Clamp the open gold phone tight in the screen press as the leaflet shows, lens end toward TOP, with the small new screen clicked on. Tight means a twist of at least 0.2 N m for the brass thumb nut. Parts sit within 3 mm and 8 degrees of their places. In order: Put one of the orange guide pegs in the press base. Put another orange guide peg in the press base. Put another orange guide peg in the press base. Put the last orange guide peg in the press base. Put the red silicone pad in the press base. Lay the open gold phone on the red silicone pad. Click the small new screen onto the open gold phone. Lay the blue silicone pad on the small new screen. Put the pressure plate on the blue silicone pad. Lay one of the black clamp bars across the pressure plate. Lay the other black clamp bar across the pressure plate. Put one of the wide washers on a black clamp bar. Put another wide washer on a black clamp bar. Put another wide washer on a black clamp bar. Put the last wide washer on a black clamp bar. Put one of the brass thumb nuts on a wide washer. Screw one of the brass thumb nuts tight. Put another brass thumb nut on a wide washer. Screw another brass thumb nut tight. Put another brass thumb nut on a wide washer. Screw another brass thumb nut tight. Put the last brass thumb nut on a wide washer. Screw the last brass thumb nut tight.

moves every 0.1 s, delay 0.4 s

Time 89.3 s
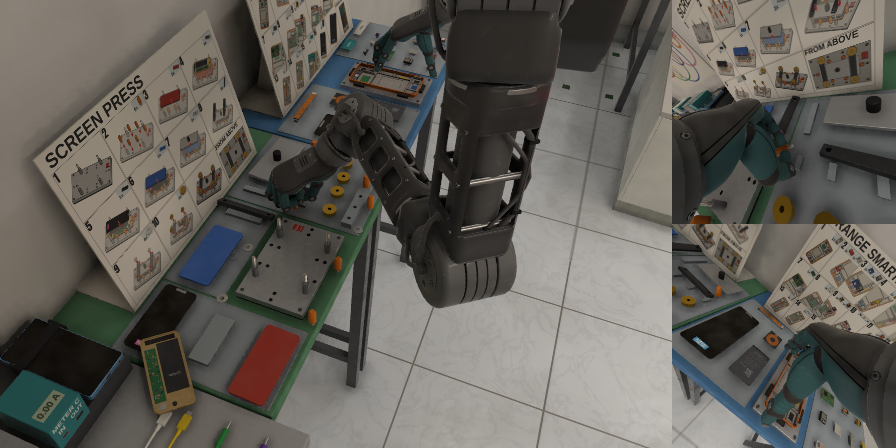C547 R542679527500600500402500521096t515488623i521606624m504606625r487607622e635597478 L485698442490599503593508537003t518469607i519447608m506456567r490459560e543639364

L503501504501473499500e490499525
L502502503501477499500e484499518
L502503502501486499500e486500508
L501505500
L500504500e492501498
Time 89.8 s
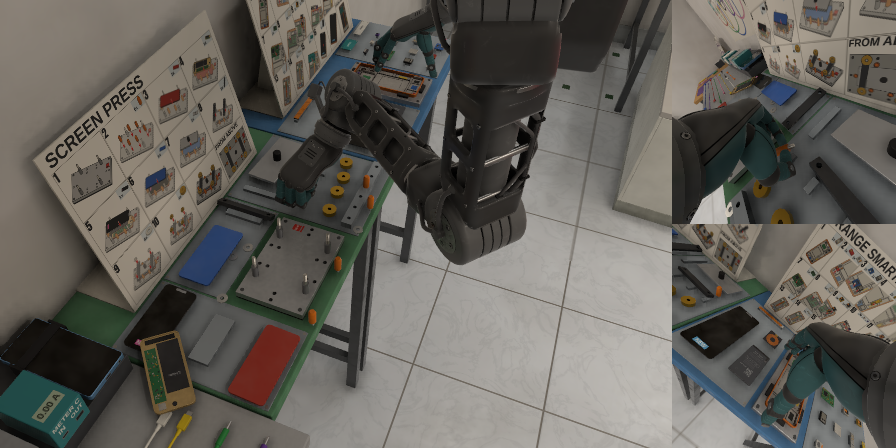C547 R542679527500600500402500521096t515488623i521606624m504606625r487607622e635597478 L488698444491600502562504579003t518469607i519447608m506456567r490459561e548640382

L500503500e491500497
Le494500497
hold
hold
hold
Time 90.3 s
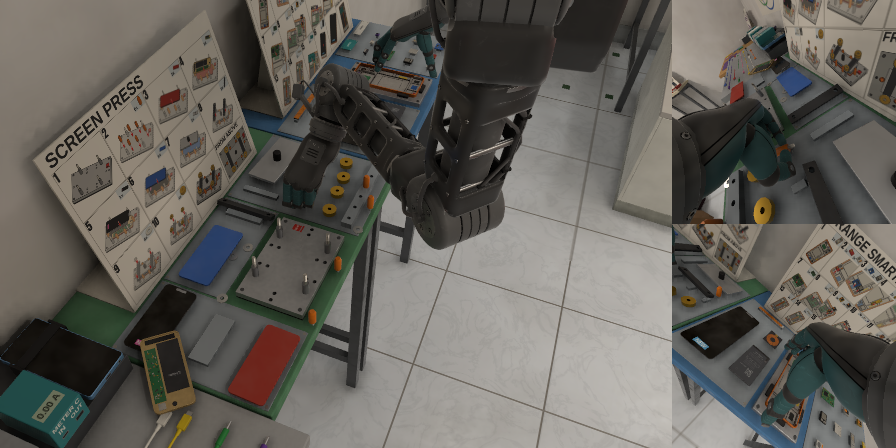C547 R542679527500600500402500521096t515488623i521606624m504606625r487607622e635597478 L489700445492600502543502590003t518469607i519447608m506456567r490459561e542640387

hold
L500501500
L501502500
L501503500
hold
L500501501
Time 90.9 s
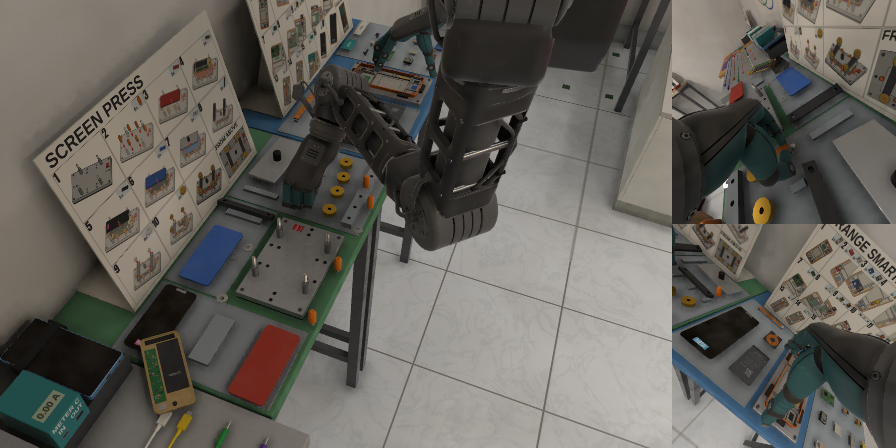C547 R542679527500600500402500521096t515488623i521606624m504606625r487607622e635597478 L488700445492600502543502590003t518469607i519447608m506456567r490459561e541640386

Li500503498
L500500500t500499500i500501500
Lt500501500i500499500
Lt500504501i500497500
Lt500506501i500495500
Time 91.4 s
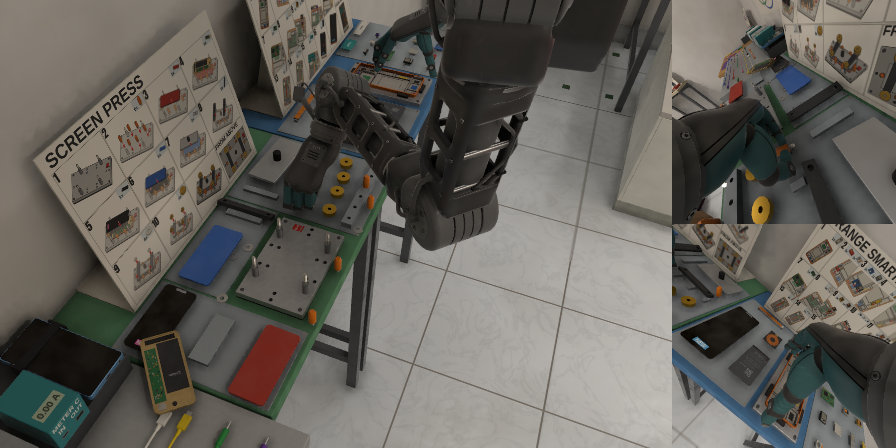C547 R542679527500600500402500521096t515488623i521606624m504606625r487607622e635597478 L489701445492600502543502590003t518469607i519447608m506456567r490459561e541640386

Lt499508501i499487499m500500502r500501502
Lt499502499i498490499m500501504r500501504
Lt500498499i499493499m500501505r500501504
Lt500496499m500500504r500500503
L500496500m500500503r500500502
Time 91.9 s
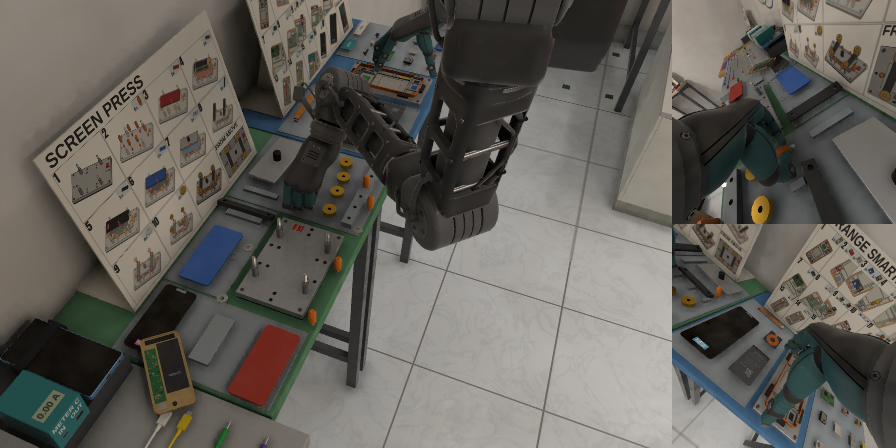C547 R542679527500600500402500521096t515488623i521606624m504606625r487607622e635597478 L489701445492600502543502590008t518472608i519444609m506456567r490459561e541640386

L500492500
L500488500i500501500
L500486500
L500484500
L500483500
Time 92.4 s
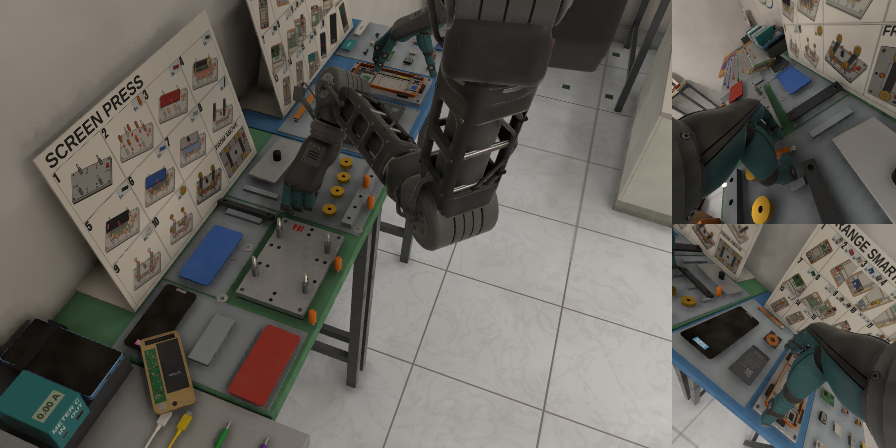C547 R542679527500600500402500521096t515488623i521606624m504606625r487607622e635597478 L489701445492600502543502590013t518473607i518433608m506456573r490460565e541640386

L500487500
L500493500
L500497500
hold
hold
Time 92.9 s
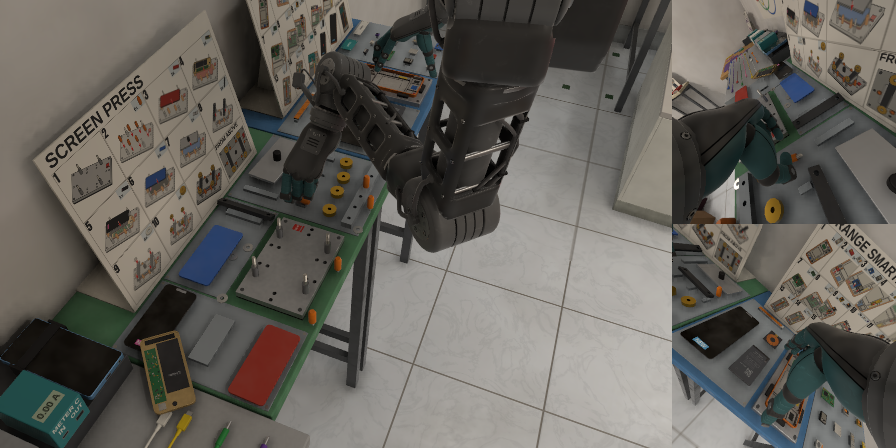C547 R542679527500600500402500521096t515488623i521606624m504606625r487607622e635597478 L489693445491600502543502590012t517472607i518434608m506457574r490460566e541640385

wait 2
Lt500500501i499498502
Lt501506509i498491511
Lt500520517i497476517
Lt499533516i499468514
Lt500532508i500474506
Lt498520500i501484499
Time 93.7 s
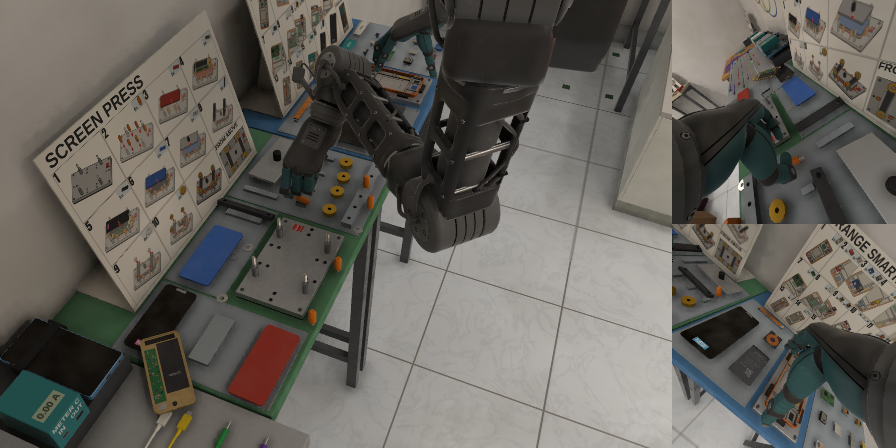C547 R542679527500600500402500521096t515488623i521606624m504606625r487607622e635597478 L489691445492600502543502590012t517472607i517434608m506457574r490460566e541640385

Lt498510498
hold
hold
L502499500502501504500t500486501i500511501
L503498499504501508500t500485502
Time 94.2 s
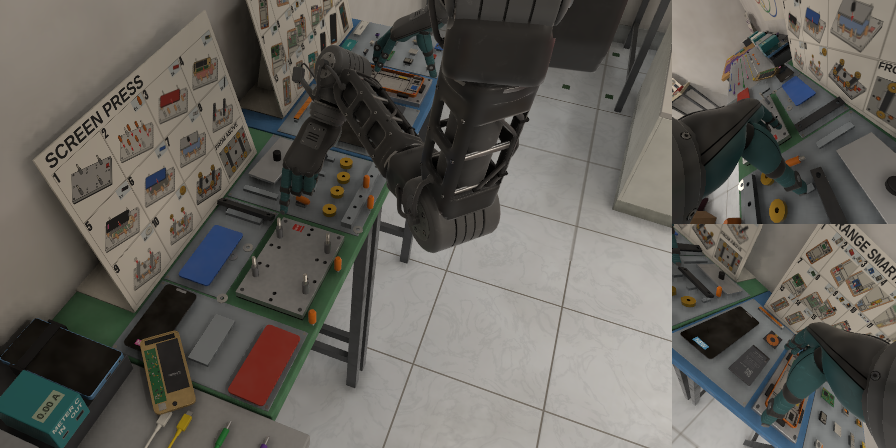C547 R542679527500600500402500521096t515488623i521606624m504606625r487607622e635597478 L489691445492600502543502590066t517508624i515398625m506457574r490460566e541640385

L504498498505502510500t500486501i500515501
L504498499506502510500i500513500e504501483
L503497499506502511500t500497498i500513500
L503498499506502510500t500490499i500512500
L504498499506502510500t500488500i500512500
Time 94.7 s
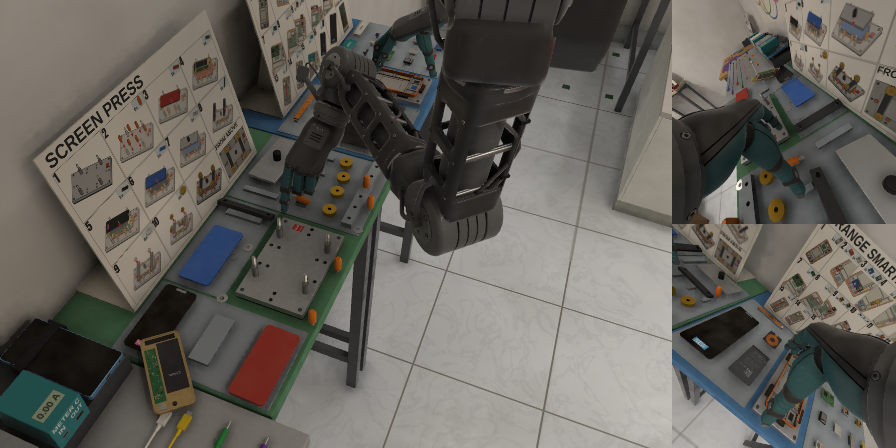C547 R542679527500600500402500521096t515488623i521606624m504606625r487607622e635597478 L489691445486599505544502590058t515503625i515404625m506457574r490460566e542640383

L504498499505502510500t500488500i500512500
L503498499505502511500t500489500i500511500
L503499499506502511500t500491500i500505500
L504498499506502510500t500491500i500504500
L503498499505502510500t500501500
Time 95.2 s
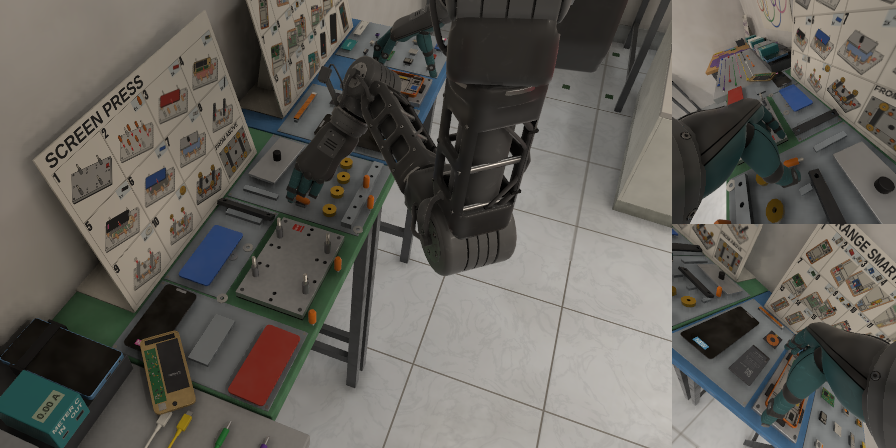C547 R542679527500600500402500521096t515488623i521606624m504606625r487607622e635597478 L490689445469594515547501588034t515489624i515423625m506457574r490460566e545640375

L503498499505502510500t500497499i500508498m500500498r500500498
L503499499506502510500t500499500i499500500m500500501r500500501
L503499499506502510500t500495499i500503499m500499500r500500499e498498489
L503499499505501510500t500497501i500497501m500500501r500500501
L502500499504501508500t500499500i500502500
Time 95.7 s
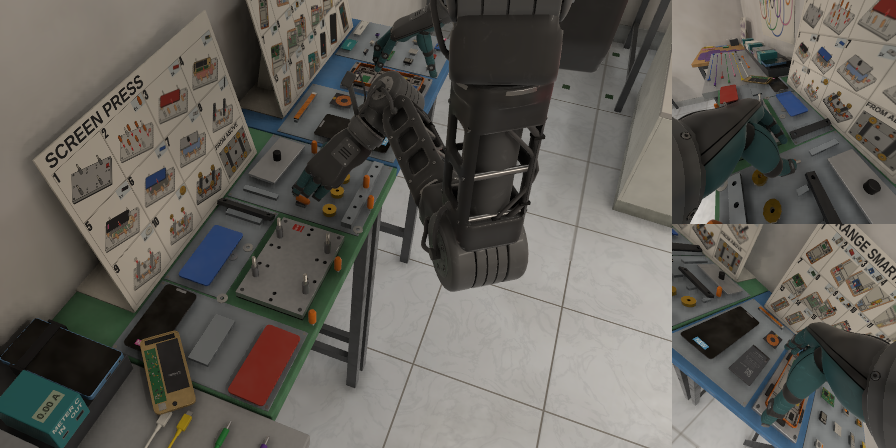C547 R542679527500600500402500521096t515488623i521606624m504606625r487607622e635597478 L491688445453585525550502587016t515476624i515433625m506457574r490460566e547639368

L502502500503501505500t500495499i500506499m500500498r500500498
L501504500t500498500i500501500m500500501r500500501
L500505500t500499500i500497500r500500501
L500506500
L500506500
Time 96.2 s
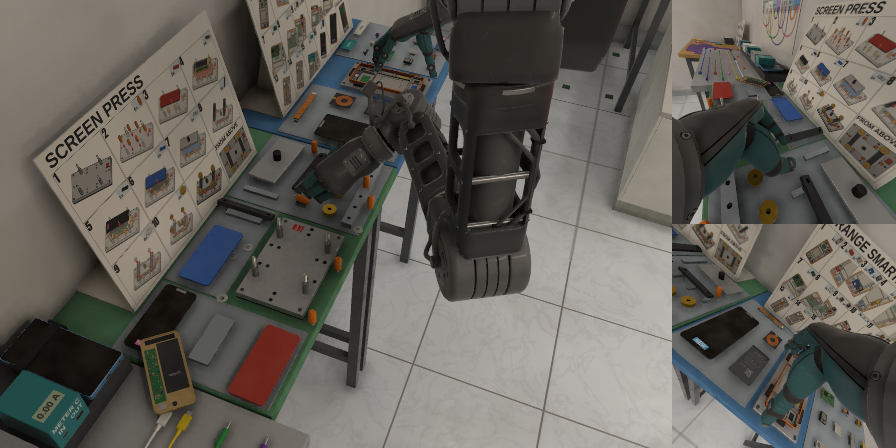C547 R542679527500600500402500521096t515488623i521606624m504606625r487607622e635597478 L492687445440573534552503585013t515474624i515435625m507457574r490460566e547639364

L500506500
L500505500
L500504500
hold
hold
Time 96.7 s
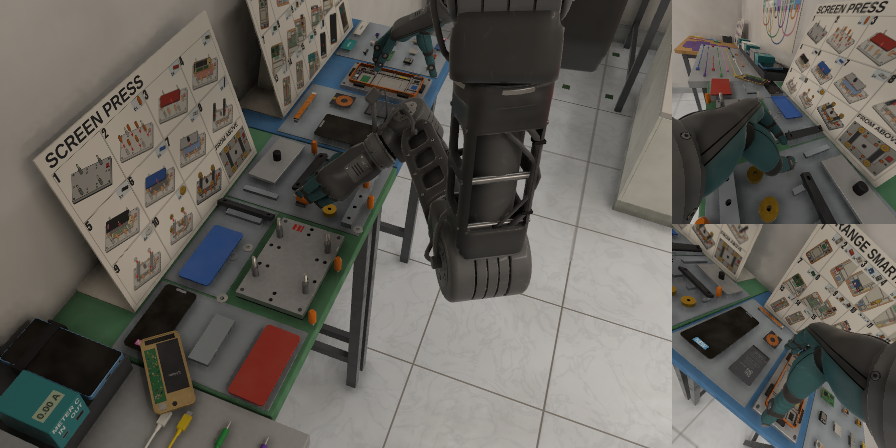C547 R542679527500600500402500521096t515488623i521606624m504606625r487607622e635597478 L492689445439571535552503585011t515472624i515434625m507457575r490460566e547639364

hold
hold
hold
L500500500500500501500
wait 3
L500505500
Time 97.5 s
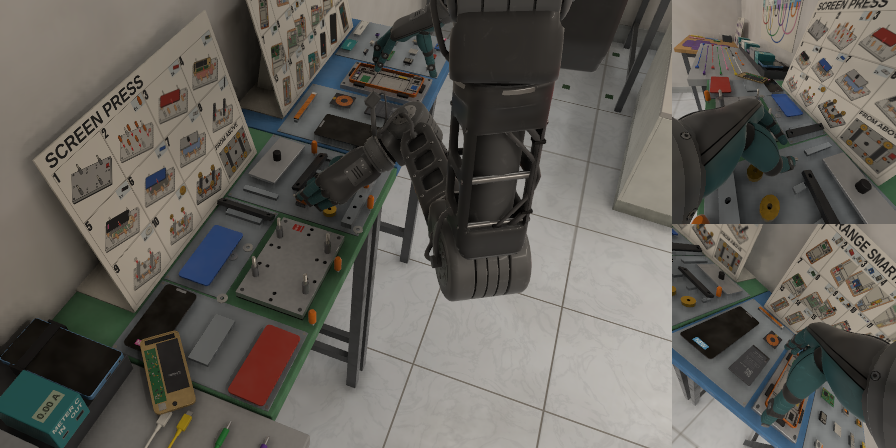C547 R542679527500600500402500521096t515488623i521606624m504606625r487607622e635597478 L492691445439571535552503585011t515472624i515434625m507457575r490460566e547639364

L501510501500499500500
L501512501
L501511501500499500500
L500510500
L500508500
L500505500
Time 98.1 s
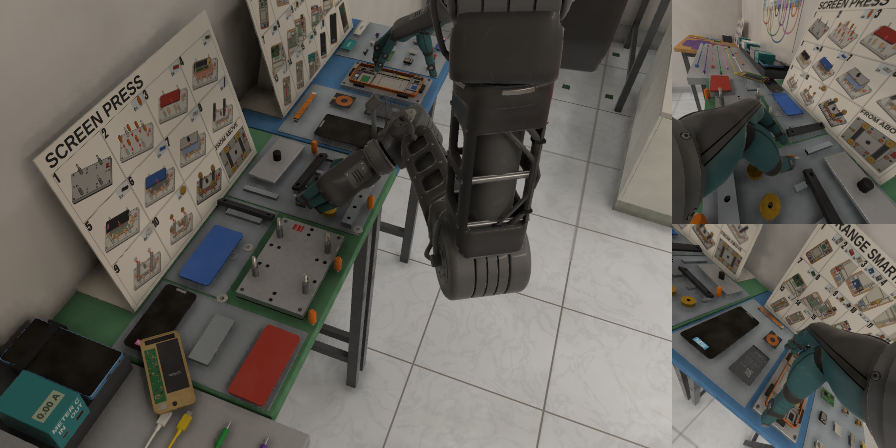C547 R542679527500600500402500521096t515488623i521606624m504606625r487607622e635597478 L492693445438571535552504585011t515472624i515434625m507457575r490460566e547639365

L500503500
hold
hold
hold
hold
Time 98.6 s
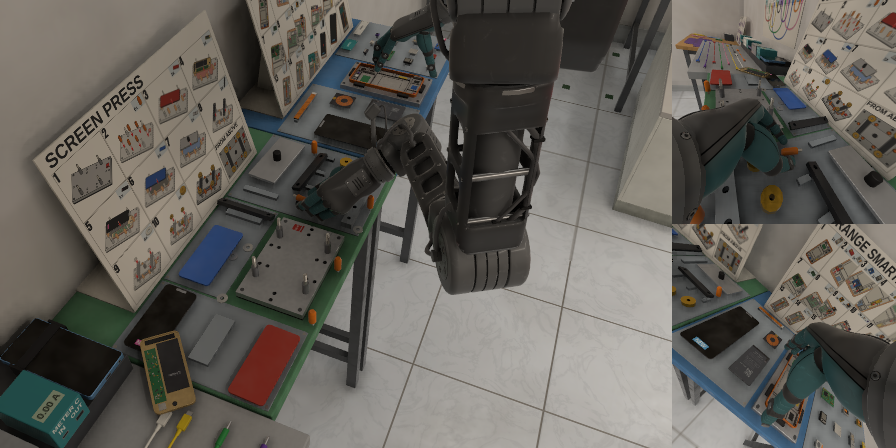C547 R542679527500600500402500521096t515488623i521606624m504606625r487607622e635597478 L493698445438571534551504586011t515472624i515434625m507457575r490460566e547639367

hold
hold
L500501499t500496500i500503500
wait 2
Lt500497500i500503500
Lt500497500i500503500
Li500503500
Lt499497500i500503500
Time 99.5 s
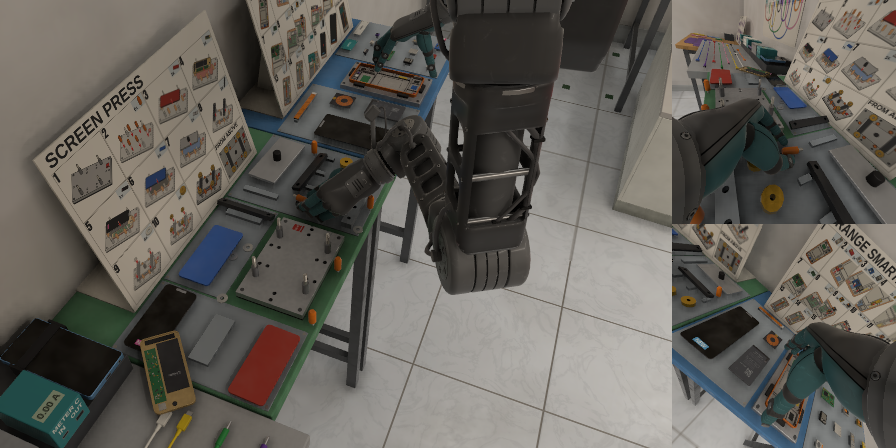C547 R542679527500600500402500521096t515488623i521606624m504606625r487607622e635597478 L493698445438571534551504586007t515469624i515436625m507457575r490460566e547639367

Lt499497500i500503500
Lt500497500i501504500
Lt500499500i500501500m500500499
Lt501496499i501504499m500500497r500500497
hold
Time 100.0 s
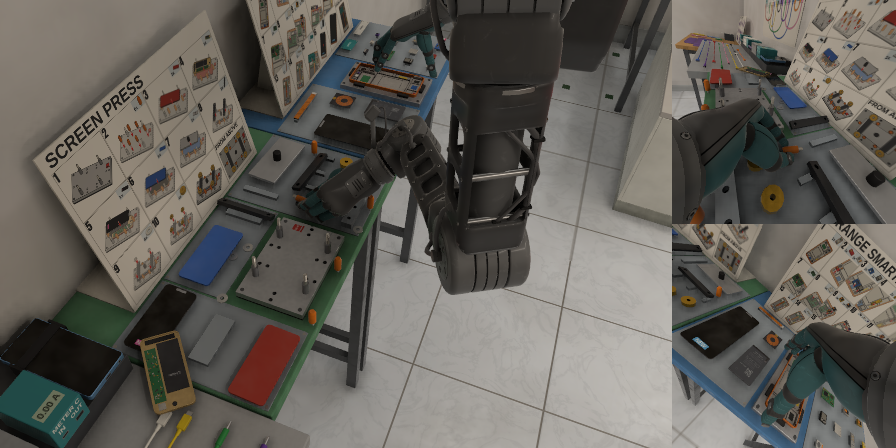C547 R542679527500600500402500521096t515488623i521606624m504606625r487607622e635597478 L493698445438571534551504586002t515465624i516440625m507457575r490460566e547639367

Lt501494498i501506498m500500497r500500497
Lm500500497r500500497
Lm500500497r500500497
L500499500500500499500i500505499m500500497
L500493499496503498500m500500497r500499498e495500495
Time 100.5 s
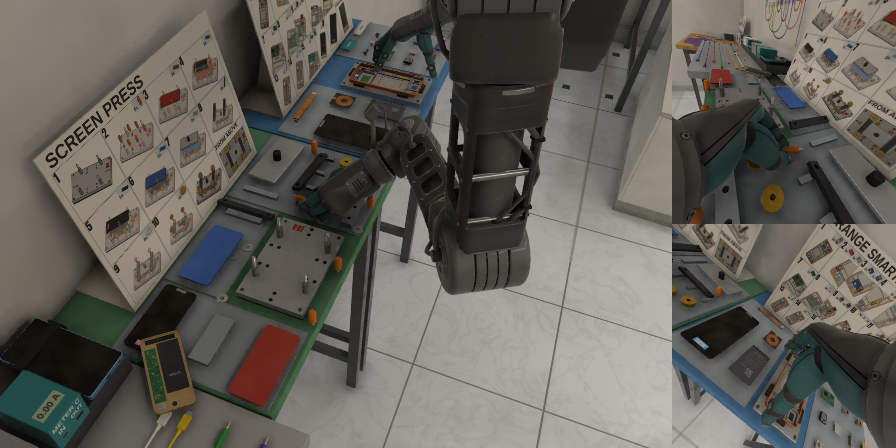C547 R542679527500600500402500521096t515488623i521606624m504606625r487607622e635597478 L493698445438571534551504586001t515464624i516441625m507456572r490460564e547639367

L499487496491506497500
L498488494485510496500
L499492493480513495500
L500495493478514494500
L500495492478514494500
L499495492478514494500
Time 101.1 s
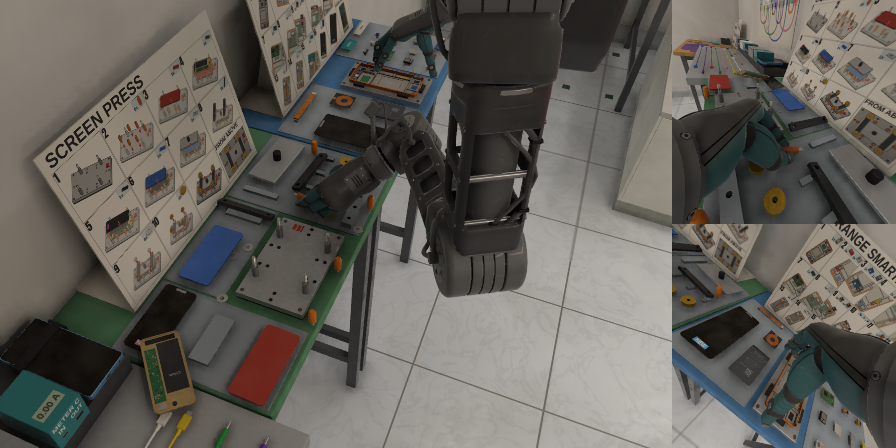C547 R542679527500600500402500521096t515488623i521606624m504606625r487607622e635597478 L493696444441574532555507583000t515464624i516441626m507456567r490459560e546639365

L499496493478515494500e485499493
L499496494479515493500e484499495
L499496493479514494500e486498495
L500496493478514494500e488498497
L501497493478514494500e488499498
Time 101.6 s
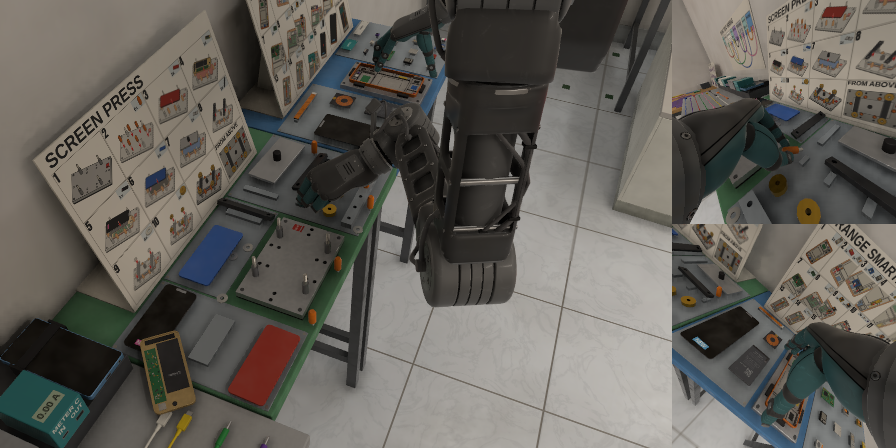C547 R542679527500600500402500521096t515488623i521606624m504606625r487607622e635597478 L493693440456589514574528561000t515464624i516441626m507456567r490459560e542638361

L500497493478514493500
L500497493478514493500e495499498
L500497493478515493500e502499498
L501497494478515494500e507500499
L501497493478514494500e506501499
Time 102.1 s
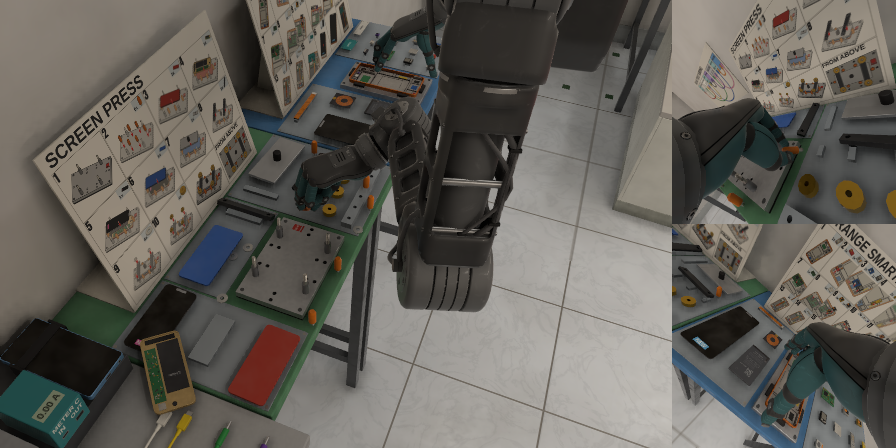C547 R542679527500600500402500521096t515488623i521606624m504606625r487607622e635597478 L493691435467594488590535527000t515464624i516441626m507456567r490459560e535638358

L501498493479514494500e500500499
L500498493479514494500e497500499
L500498493479514494500e503500499
L501499494480513494500e503500500
L502501495483511495500
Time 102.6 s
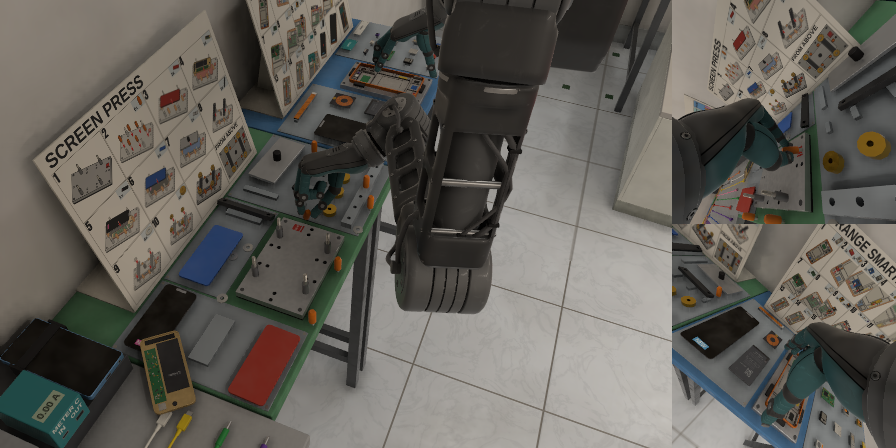C547 R542679527500600500402500521096t515488623i521606624m504606625r487607622e635597478 L494689431472587460596527490000t515464624i516441626m507456567r490459560e535638358

L500504497490507497500
L500506498
L501505499
L501503500500500500500
hold
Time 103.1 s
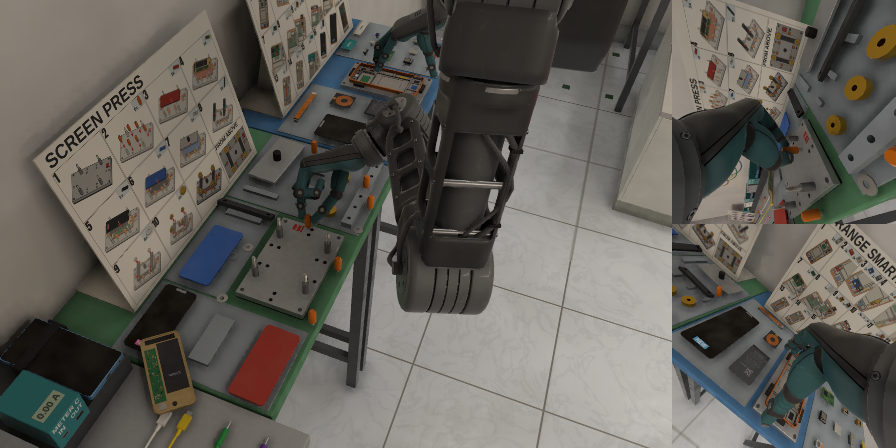C547 R542679527500600500402500521096t515488623i521606624m504606625r487607622e635597478 L494688426468572438592508462000t515464624i516441626m507456567r490459560e535637358

hold
L500500500
hold
hold
L500502501
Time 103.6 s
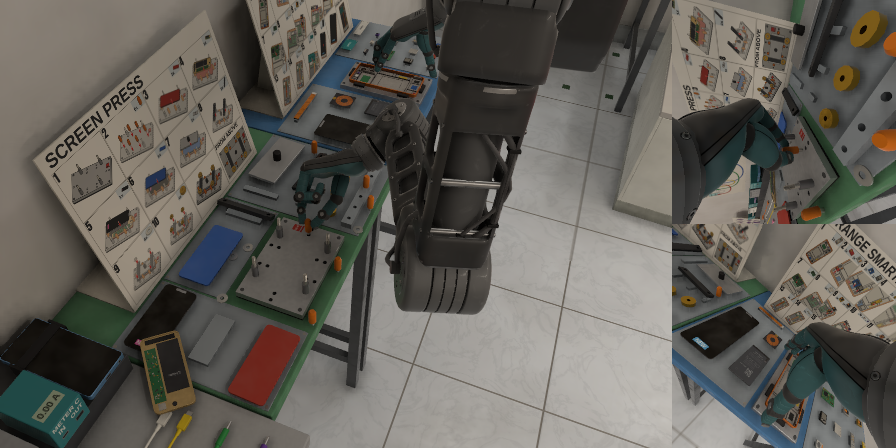C547 R542679527500600500402500521096t515488623i521606624m504606625r487607622e635597478 L494690426468570437591506460000t515464624i516441626m507456567r490459560e534638358

L500503502
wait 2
L500502500
L500503500
L500504500
L500503500
L500502500
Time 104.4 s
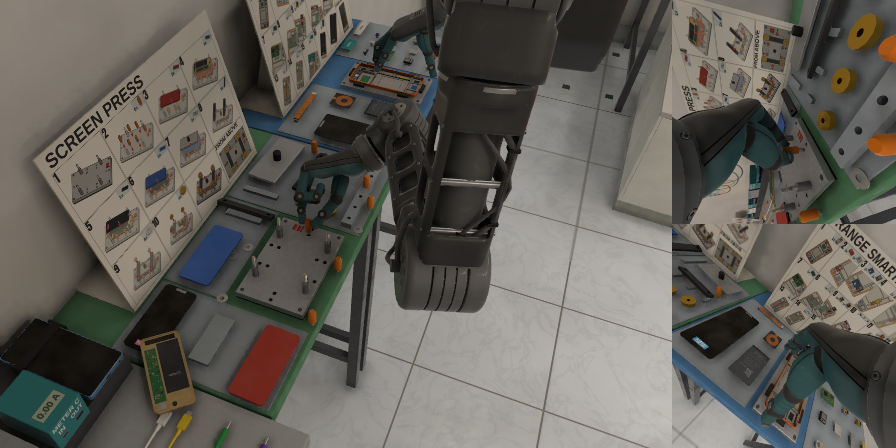C547 R542679527500600500402500521096t515488623i521606624m504606625r487607622e635597478 L494691427468570437591506460000t515464624i516441626m507456567r490459560e535638358

hold
hold
hold
L500502499
L500504499t500497499i500504498
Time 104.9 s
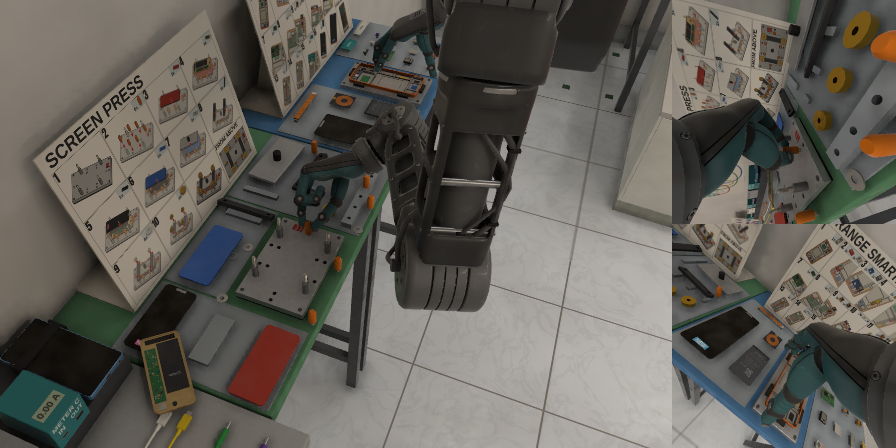C547 R542679527500600500402500521096t515488623i521606624m504606625r487607622e635597478 L494692427468570437591506460000t515464624i516441626m507456567r490459560e535638359

L500504500t500499500i500501500
Lt500501500i500499500
Lt500503500i499496500
Lt500504500i499495500
hold
Lm500500502r500501502
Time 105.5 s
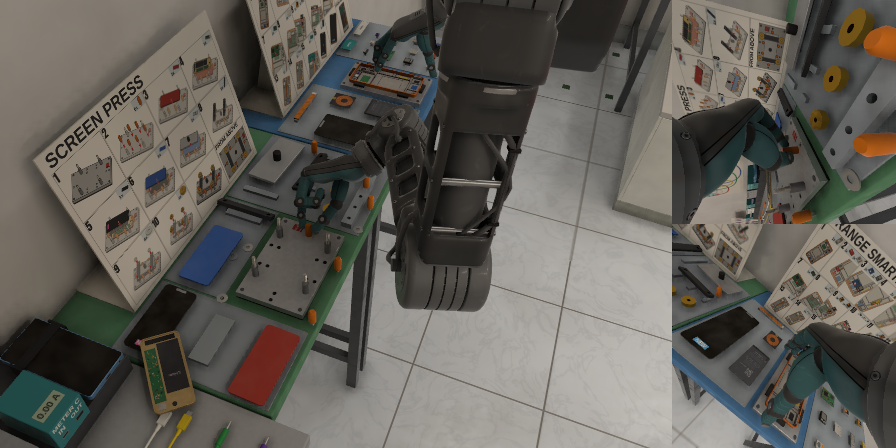C547 R542679527500600500402500521096t515488623i521606624m504606625r487607622e635597478 L494694426468570437591505460001t515465624i516441626m507456567r490459560e535638359

Lt500501500i500499500m500500505r500501504
L500497499t500501500r500501505
L501482498m499500505
L503468495501500499500t500503500i500499500m499500502r500500502
L506469487510502493500m500500502r500500501e507491467
